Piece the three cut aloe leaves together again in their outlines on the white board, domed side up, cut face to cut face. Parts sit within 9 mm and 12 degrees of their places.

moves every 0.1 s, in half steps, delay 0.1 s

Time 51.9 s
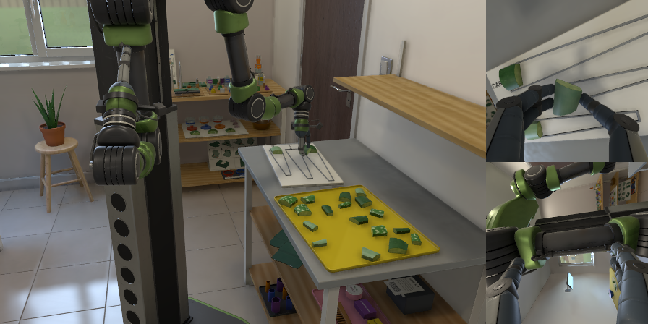C523 R437549481490486598494599514126t500425646i512574647m488574647e432596511 L563659668516596521478524405034t500526645i512475646m488474646e502595607

L451504535476404497500
L451506535478404498500
L449506532478404498500
L447506528479404500500
L449506527479402502500
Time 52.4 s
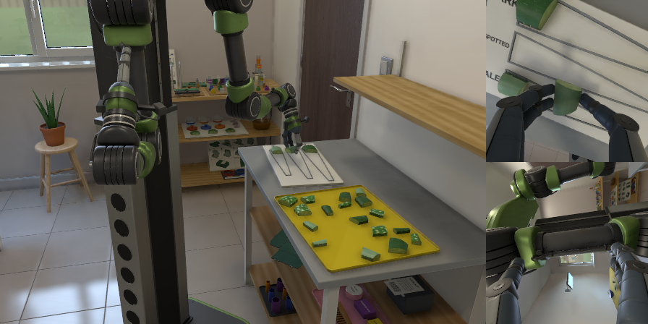C523 R437549481490486598494599514126t500425646i512574647m488574647e432596511 L552661676506599511549507413034t500526645i512475646m488474646e499595610

L451504526480402501500
L456506532485402501500
L463508538489404501500
L471510540494410501500
L478512539498418501500
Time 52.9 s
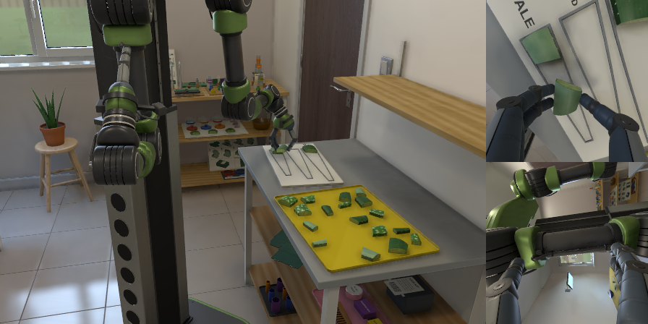C523 R437549481490486598494599514126t500425646i512574647m488574647e432596511 L542663683500600500595500470034t500526645i512475646m488474646e495596608

L482514534500432500500
L486512530502446499500
L491510521502462499500
L493506513501474502500
L497504506501486502500
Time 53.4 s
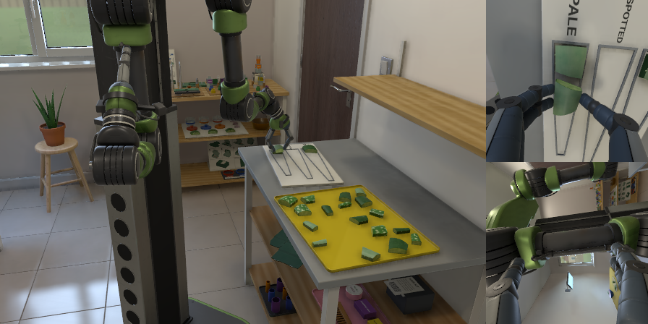C523 R437549481490486598494599514126t500425646i512574647m488574647e432596511 L539666690501600500599499514034t500526645i512475646m488474646e494596607

hold
hold
hold
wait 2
L498508501500496500500
L498518501500494500500
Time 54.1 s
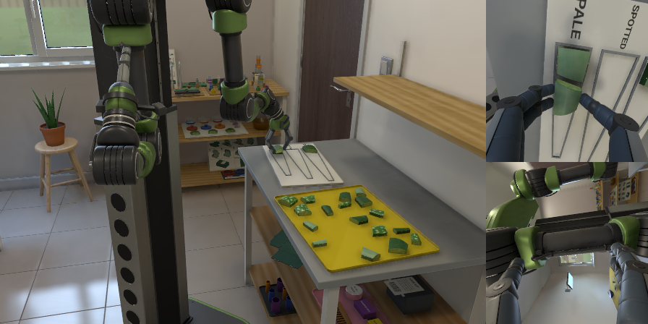C523 R437549481490486598494599514126t500425646i512574647m488574647e432596511 L539666690500600500598500518034t500526645i512475646m488474646e494596607

L497526504500494500500
L498526505
L498520505
L499512503t500497500i500502500m500503500
L498506501t500499500i500501500m500501500
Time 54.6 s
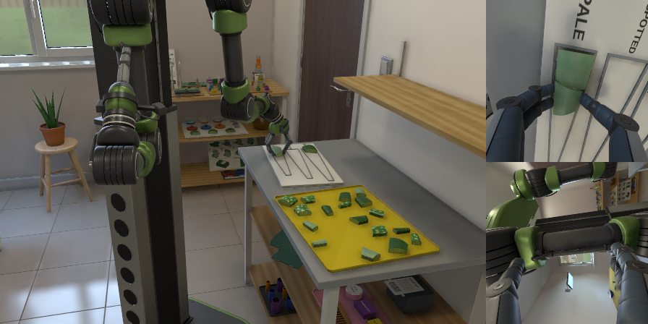C523 R437549481490486598494599514126t500425646i512574647m488574647e432596511 L538671691500600500598500521034t500526645i512475646m488474646e494596608

L497504499t500501500i500499500m500499500
L497502499t500502500i500498500m500498500
L499498498t500503500i500496500m500496500
L499482498t500504500i500495500m500494500
L500464496500502500500t500506500i500493500m500493500
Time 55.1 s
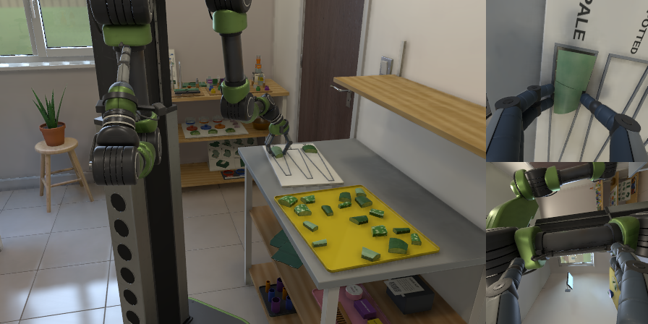C523 R437549481490486598494599514126t500425646i512574647m488574647e432596511 L538672691500600500598500521039t500529645i512472646m488472646e494596609

L507448471500512500500
L516446440500524500500t500500501i500500501m500501500
L528460399500538500500t500498500
L535476370499548498500t500498500
L539490352499556498500
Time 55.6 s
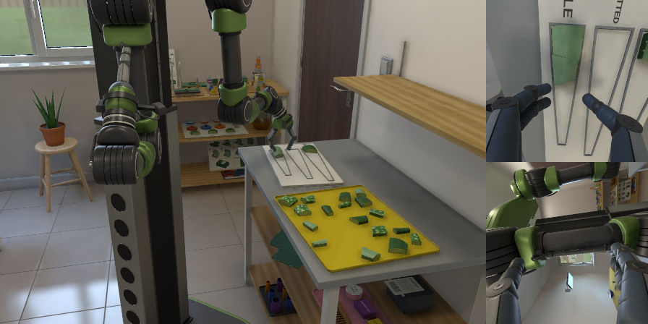C523 R437549481490486598494599514126t500425646i512574647m488574647e432596511 L542662680499600500600500506046t500532645i512469647m488469646e492597601

L540496350499558498500
L539500348500560500500
L539500348497560499500
L541500347497560499500
L542500349497558499500
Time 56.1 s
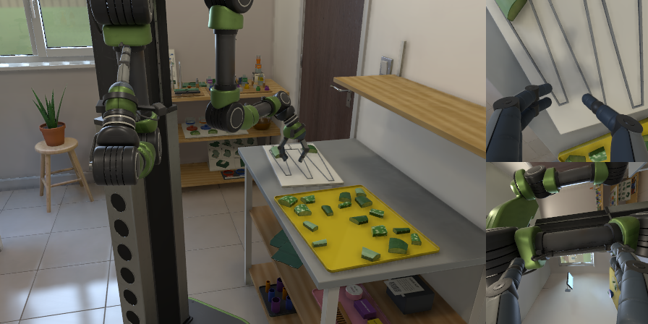C523 R437549481489486598494599514126t500425646i512574647m488574647e432596511 L551661646500600501592501462045t500532645i512470647m488470646e484597585

L542500349497558499500
L542500349497558499500
L542500349497560499500
L541500347499560498500
L542500349499560498500
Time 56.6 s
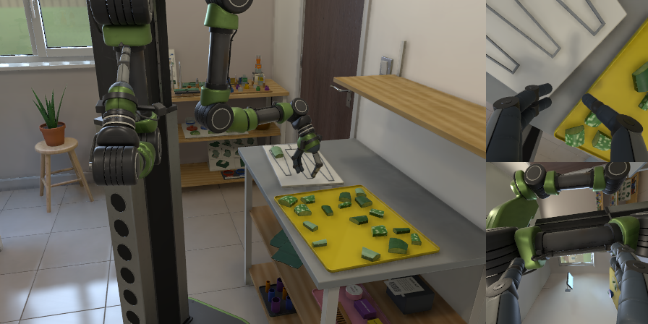C523 R437549481489485598494599514126t500425646i512574647m488574647e432596511 L560661613499600501567501425045t500532645i512470647m488470646e475596583

L542500349497560499500
L544500348497558499500
L544500348497558499500
L543500346497558499500
L543500346497560499500
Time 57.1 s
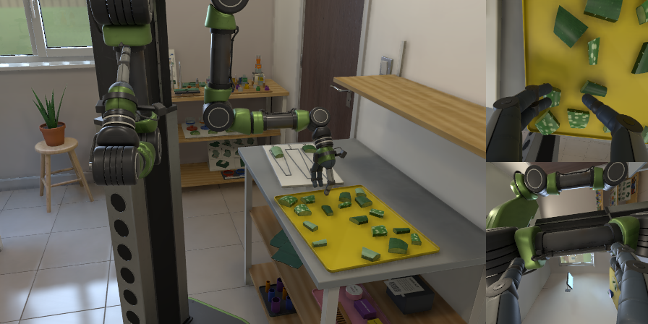C523 R437549481490486598494599514126t500425646i512574647m488574647e432596511 L570661580500600501527501404045t500532645i512470647m488470646e478597590

L543500346497560499500
L543500346498560501500
L543498346498558501500
L543498346498560501500
L544498348497560499500
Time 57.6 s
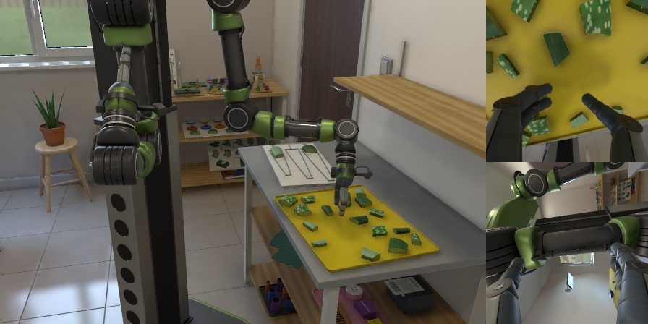C523 R437549481490486598494599514126t500425646i512574647m488574647e432596511 L579662546500600501482501402045t500532645i512470647m488470646e498597588

L542498349497558499500
L539504360497554499500
L533510374498548501500
L527516397498540501500
L521518421498530501500
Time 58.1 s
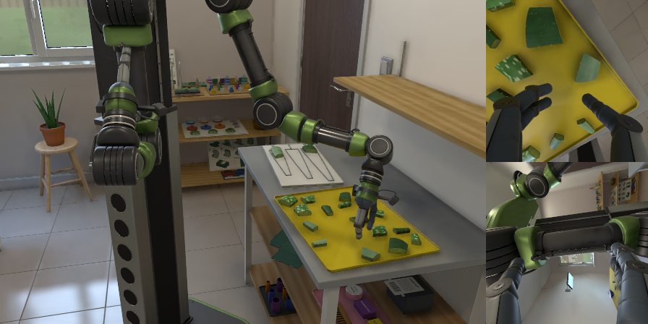C523 R437549480490485598494599514126t500425646i512574647m488574647e432596511 L588663515500600501444501417045t500532645i512470647m488470646e522589572

L514516445497522499500
L509512466497514499500
L502506483
hold
hold
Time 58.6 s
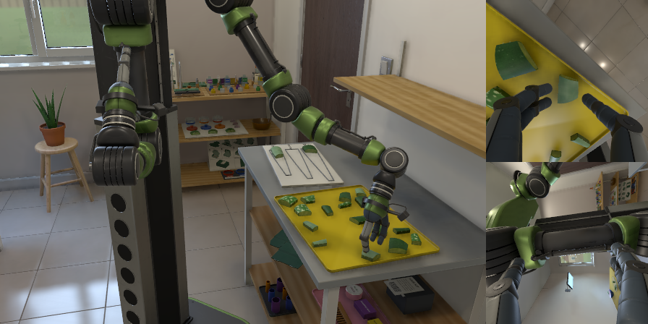C523 R437549480490485598494599514126t500425646i512574647m488574647e432596511 L591667505500600500433500426045t500532645i512470647m488470646e534580561

L500498500500500500500
hold
hold
L499498503
L497502504
L496516505
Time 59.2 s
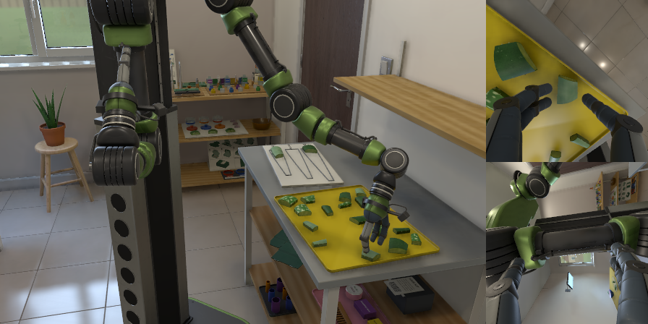C523 R437549480490485598494599514126t500425646i512574647m488574647e432596511 L591667504500600500433500426045t500532645i512470647m488470646e535580561

L495532503500502500500t500496500i500505499m500503500
L496538502t500495500m500504500
L496532502i500505500
L498520501t500495500i500504500m500504500
L496512502t500495500i500504500m500504500
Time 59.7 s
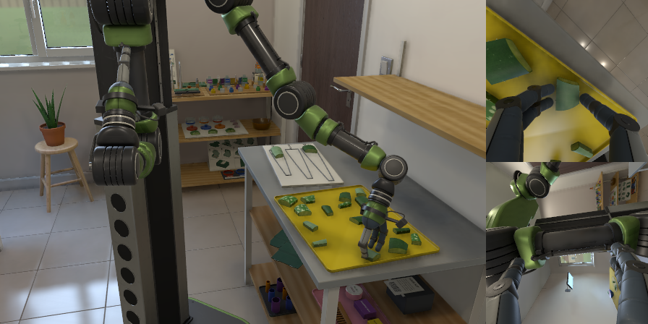C523 R437549480490485598494599514126t500425646i512574647m488574647e432596511 L591673505500600500432500426037t500527645i512474646m488473646e538577559

Lt500501500i500500501
L496500502t500498499i500501499m500501500
L498482501t500495499i500504499m500502500
L498464505t500494499
L494442523500502500500m500503499
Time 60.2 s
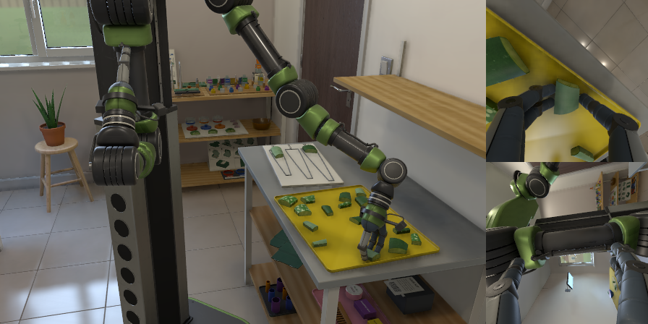C523 R437549480490485598494599514126t500425646i512574647m488574647e432596511 L590674505500600500432500426033t500526645i512475646m488475646e539576558

L484434551500506500500t500495499i500505499m500505499
L474444591499510498500
L466462624499514498500
L464482646500516496500
L468490653499514494500
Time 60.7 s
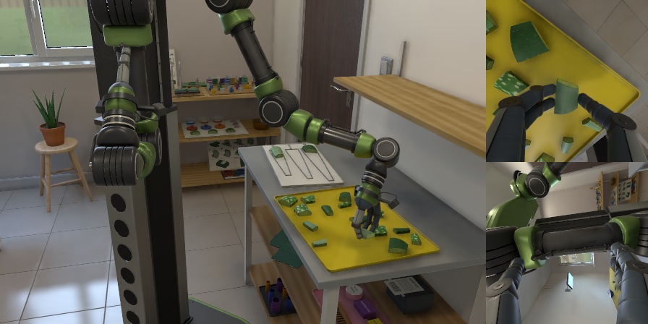C523 R437549480490485598494599514126t500425646i512574647m488574647e432596511 L587662518501600499429500430030t500524645i512476646m488476646e525588571

L476496655499512489500
L486494657499510485500
L493494658500510479500
L498492659503510476500
L498494659507512476500
